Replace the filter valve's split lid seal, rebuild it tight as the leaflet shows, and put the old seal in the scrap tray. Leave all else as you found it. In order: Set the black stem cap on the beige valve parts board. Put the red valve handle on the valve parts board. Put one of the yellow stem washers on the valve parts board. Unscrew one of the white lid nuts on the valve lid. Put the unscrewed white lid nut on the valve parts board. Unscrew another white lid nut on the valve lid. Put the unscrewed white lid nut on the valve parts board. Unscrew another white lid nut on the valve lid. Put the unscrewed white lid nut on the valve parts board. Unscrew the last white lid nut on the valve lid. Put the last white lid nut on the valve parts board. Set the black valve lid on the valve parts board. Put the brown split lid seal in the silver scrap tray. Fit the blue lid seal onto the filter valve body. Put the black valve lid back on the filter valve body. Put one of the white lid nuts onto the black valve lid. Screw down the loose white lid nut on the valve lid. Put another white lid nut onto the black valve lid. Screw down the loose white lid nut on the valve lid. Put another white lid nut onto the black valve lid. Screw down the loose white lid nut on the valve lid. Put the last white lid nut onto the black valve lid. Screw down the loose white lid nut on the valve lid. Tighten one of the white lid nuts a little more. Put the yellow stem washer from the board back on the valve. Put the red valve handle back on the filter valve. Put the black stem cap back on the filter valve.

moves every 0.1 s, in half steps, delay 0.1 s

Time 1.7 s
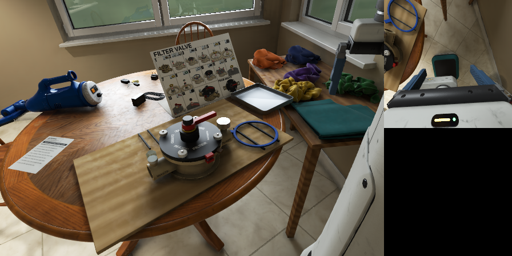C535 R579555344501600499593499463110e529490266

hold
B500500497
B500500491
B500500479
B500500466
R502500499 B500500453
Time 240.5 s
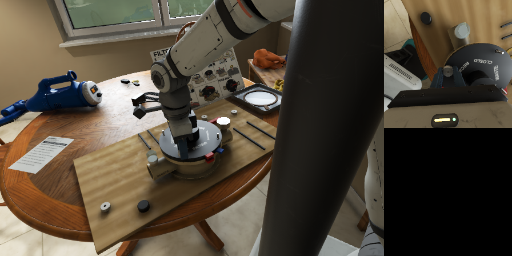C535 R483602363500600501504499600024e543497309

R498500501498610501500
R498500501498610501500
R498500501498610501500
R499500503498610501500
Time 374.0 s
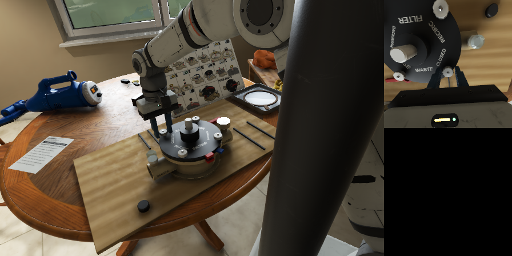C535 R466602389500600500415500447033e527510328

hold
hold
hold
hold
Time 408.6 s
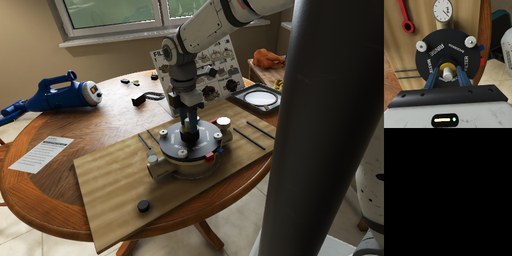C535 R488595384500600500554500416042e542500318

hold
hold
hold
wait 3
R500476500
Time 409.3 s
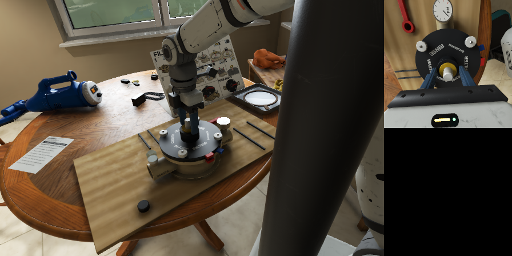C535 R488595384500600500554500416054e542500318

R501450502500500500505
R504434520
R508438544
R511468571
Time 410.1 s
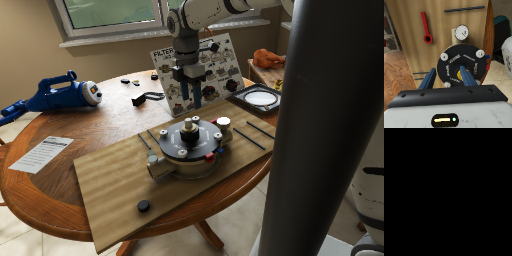C535 R492585406500600499554500416059e540508332

R515564578
R512574569
R511582558
R508588545
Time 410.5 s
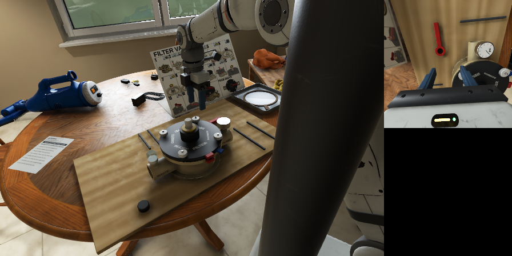C535 R494600422500600499554499416059e537518346

R507588535
R503574519
R500556509
R501528502
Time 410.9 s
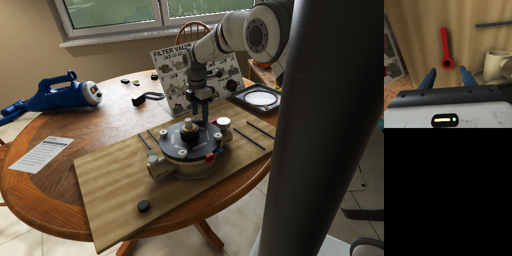C535 R495618429500600500554500416059e535526353

hold
hold
hold
R500510500
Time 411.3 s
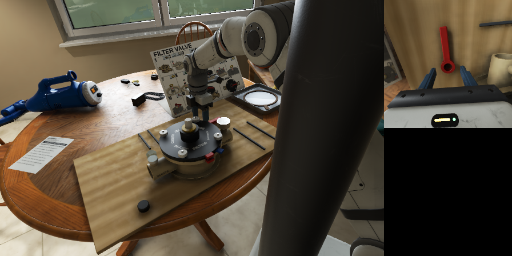C535 R495620429500600500554500416059e535526353

R502520499
R502526499
R502524499
R500520500
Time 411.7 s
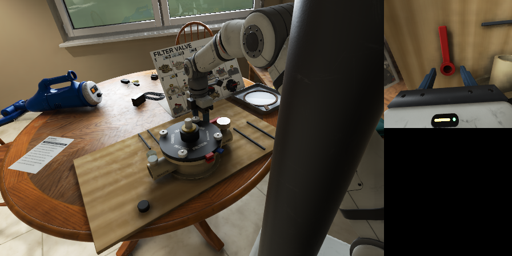C535 R496624429500600500554500416059e534528354

R500516500
R500510500
hold
hold
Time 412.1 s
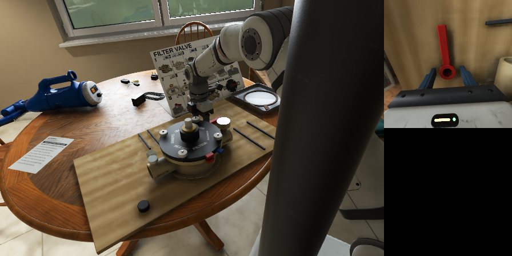C535 R496627429500600500554500416059e534529355

R500500500500500500468
hold
hold
hold
hold
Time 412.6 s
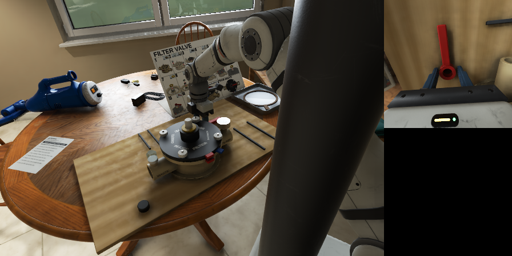C535 R496627429500600500554500416039e534529355

hold
hold
hold
R500480500
R499458498
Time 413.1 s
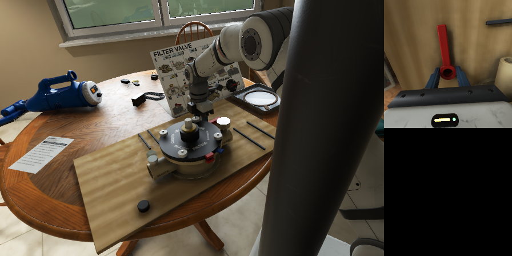C535 R496626429500600500554500416038e534528355

R499432494
R497416486
R495408473
R493412461
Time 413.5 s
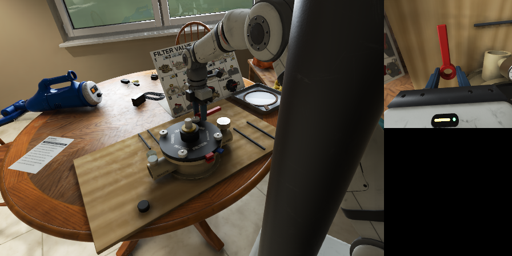C535 R495607425500600500554500416038e536521348

R490418448
R488424440
R488432431
R487440425
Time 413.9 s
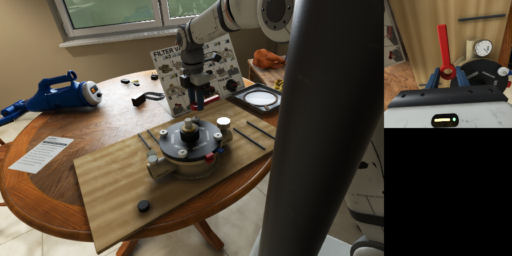C535 R493591411500600500554500416038e539510336

R484446420
R484454415
R484466411
R485480413
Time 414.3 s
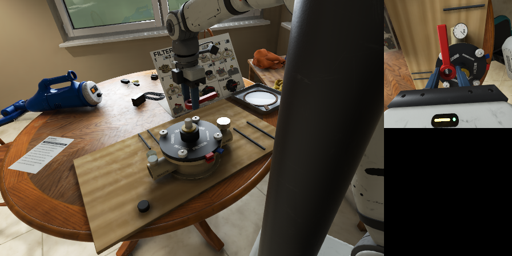C535 R489582392500600501554500416038e543501322

R487500434
R492516459
R497516481
R499504494500502500500
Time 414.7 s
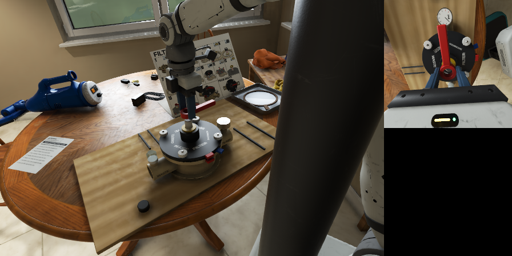C535 R488584384500600500554500416038e544499316

hold
R501500502500500500500
hold
hold
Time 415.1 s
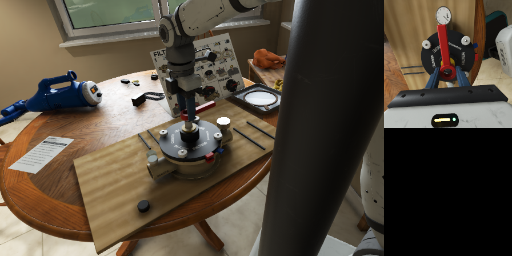C535 R488584384500600500554500416038e544499316

R500508500
R500518500
R501522502
R500518500
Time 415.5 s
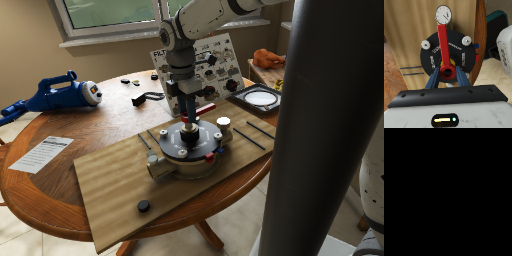C535 R488588384500600500554500416038e543499317

R502510499
hold
hold
hold
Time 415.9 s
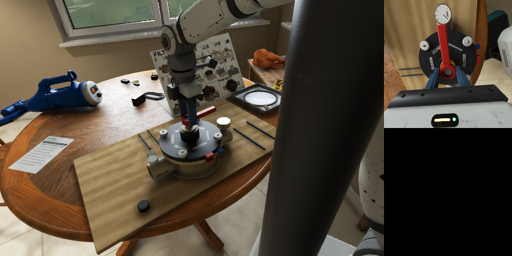C535 R488589384500600500554500416038e543499317

R498514501
R500528500
R500528500
R502518499
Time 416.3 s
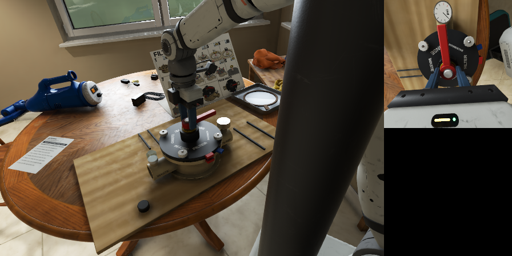C535 R488593384500600500554500416038e542500318

R500512500
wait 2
R500508500
R500504500
R500500500
R500498500
R500496500
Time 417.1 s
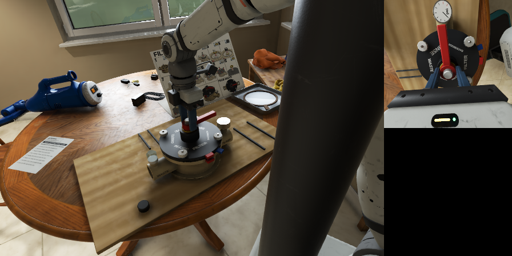C535 R488593384500600500554500416038e542500318

R500494500
hold
hold
R500496500
hold
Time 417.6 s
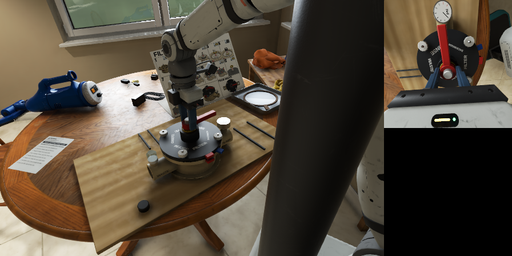C535 R488592384500600500554500416038e543500318

hold
R500502500
R500506500
hold
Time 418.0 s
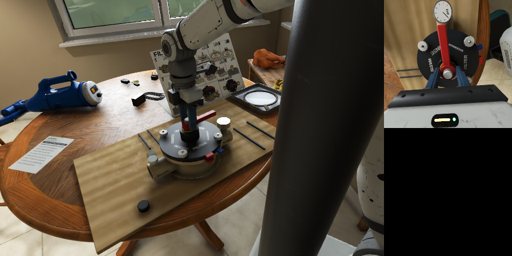C535 R488593384500600500554500416038e542500318

hold
R500500500500500500515
R500500500500500500512
hold
hold
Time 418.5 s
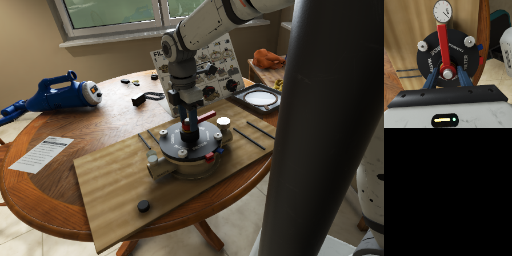C535 R488593384500600500554500416050e542500318

hold
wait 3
R500476500500500500504
R497452495
R479448470
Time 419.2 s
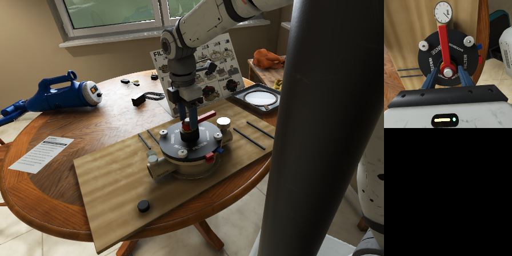C535 R488588384500600500554500416051e543499316

R457460446
R443488428500500500497
R440516421
R440536421
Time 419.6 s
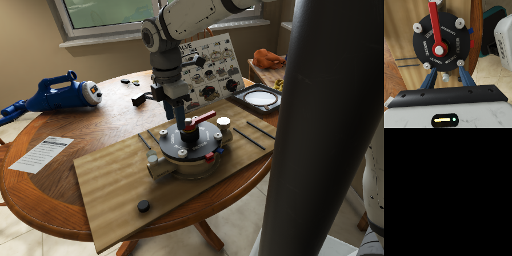C535 R477585370500600501554500416051e542498310

R440544423
R444550426
R447556431
R450564436
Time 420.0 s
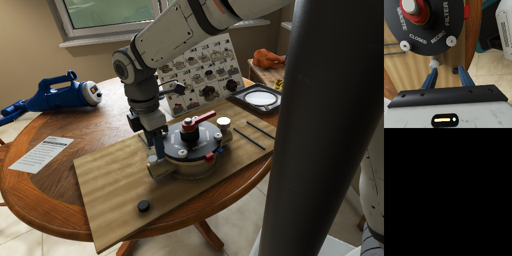C535 R463597352500600501554501416051e535499307

R453572439
R460578447
R467582456
R480574472
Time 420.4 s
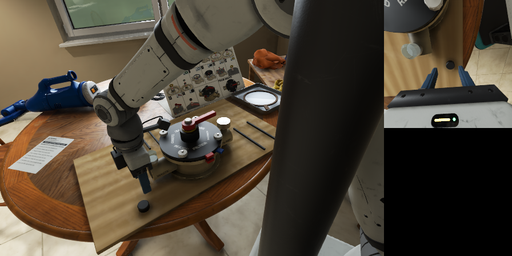C535 R455613342500600501554500416051e525504307

R491556487
R498528496
R500510500
hold
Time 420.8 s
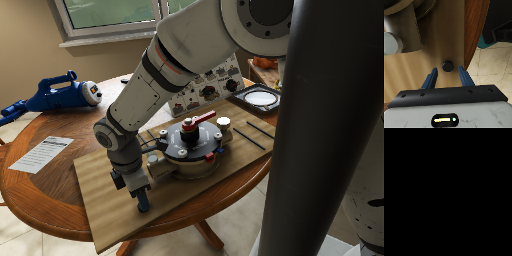C535 R454621340500600500554500416051e521506308

hold
R500508500
R500518500
R500524500499498498500
R500524500
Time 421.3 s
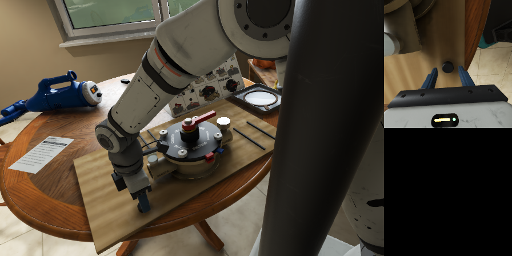C535 R454624340500600500554500416051e519507309

R500520500500500500500
R500516500
R500510500
hold
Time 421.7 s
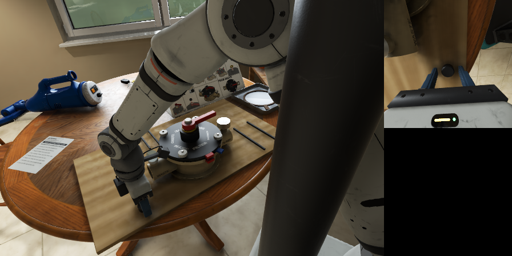C535 R454627340500600500554500416051e517509310

hold
R500498500500500500468
hold
hold
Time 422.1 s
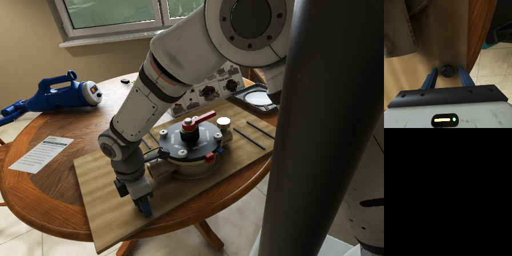C535 R454627340500600500554500416040e517509310

hold
hold
hold
hold
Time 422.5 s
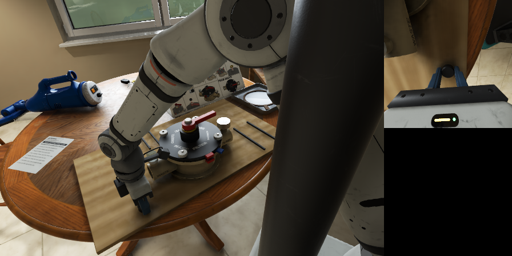C535 R454627340500600500554500416031e517509310

hold
R500478500
R501452502
R506424508
R514408517
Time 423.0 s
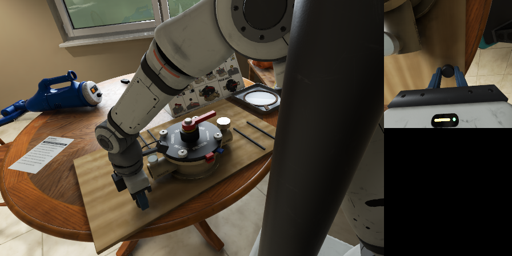C535 R455618341500600500554500416031e522505308

R524404532
R533410544
R541420555
R549428562
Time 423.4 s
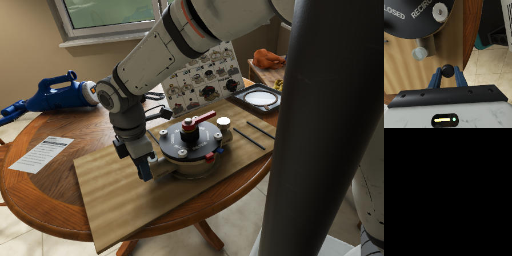C535 R462598350500600500554500416031e533500307

R552438567
R555444573
R557452576
R560460579
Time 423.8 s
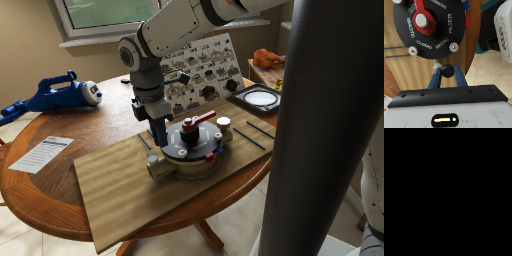C535 R474586365500600500554500416031e541498309

R561472581
R560482579
R549502562
R533516541
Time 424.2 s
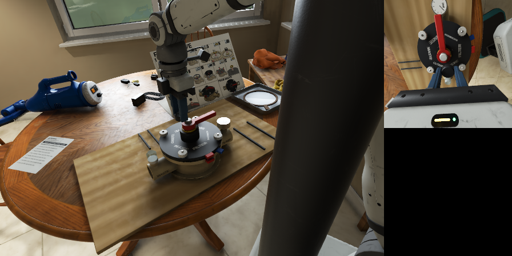C535 R486582382500600499554499416031e544498314

R515514519
hold
R500500500
hold
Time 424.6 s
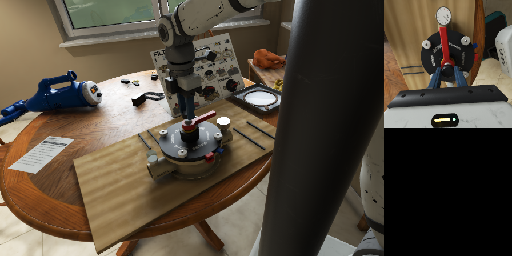C535 R488584384501600500554500416031e544499316

R500504500
R500516500501500502500
R499528498
R499530498
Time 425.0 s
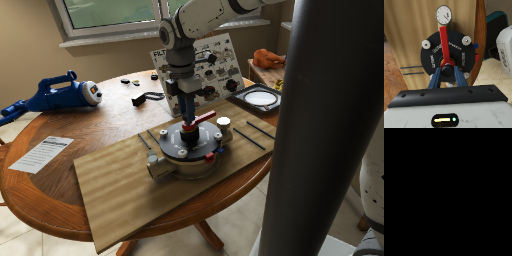C535 R488587384500600500554500416031e544499316

R500526500
hold
R499514498
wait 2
R499510498
R499504498
R499500498
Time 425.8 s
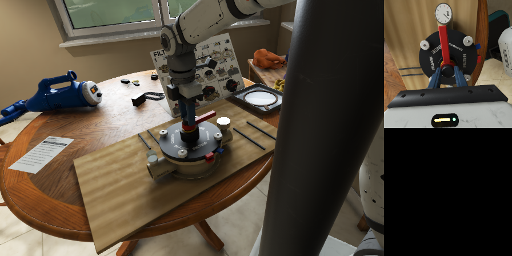C535 R488589384500600500554500416031e543499317

R499498498
R499496498
R500494500
R500494500
hold
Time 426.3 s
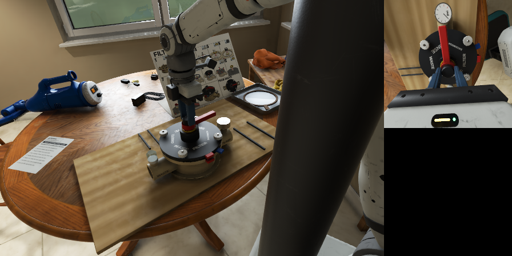C535 R488588384500600500554500416031e543499317

hold
R500502500
R500504500
hold
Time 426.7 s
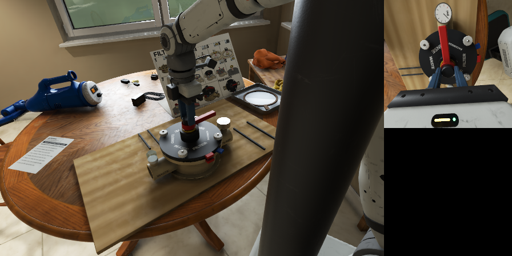C535 R488589384500600500554500416031e543499317

hold
R502502499500500500514
R502502499500500500512
hold
hold
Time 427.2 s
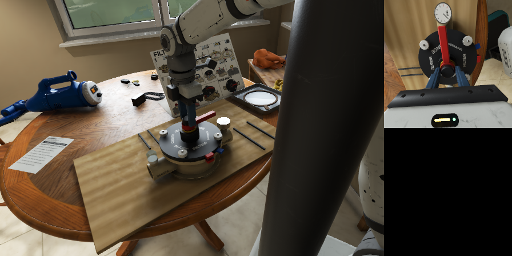C535 R488589384500600500554500416043e543499317

hold
hold
R500474500500500500537
R501446497
R509422488
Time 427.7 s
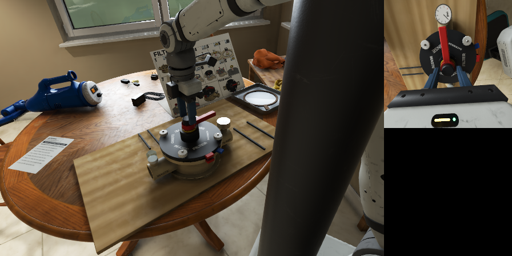C535 R488583384500600500554500416050e544498315

R519412476
R533414460
R542428448
R539458450
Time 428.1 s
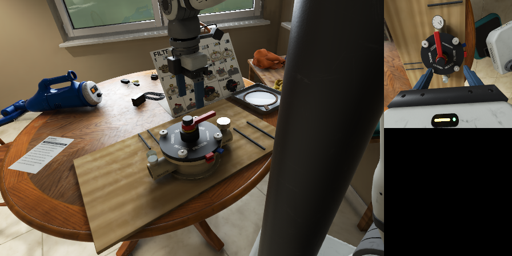C535 R496564374500600501554501416080e553494305

R531486461
R516500480
hold
R500500500
